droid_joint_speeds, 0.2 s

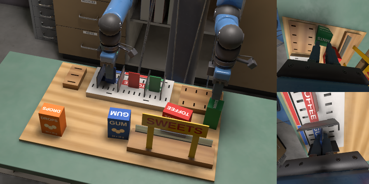R joints -20 17 85 0 -102 94, 510 -55 83, 0 0 -100, 96 29 0, 7. L joints 18 10 108 0 -114 -91, 472 340 156, 7 2 -100, 96 28 7, 20. Torso joints 830. Base. Camera 1453 538 1078, -64 -32 -70, -49 87 5

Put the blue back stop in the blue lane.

[0.00, 0.00, -0.07, 0.00, 0.08, 0.00, 1.00, 0.00, 0.00, 0.00, 0.00, 0.00, 0.00, 0.78, 0.000, 0.000, 0.000, 0.00]
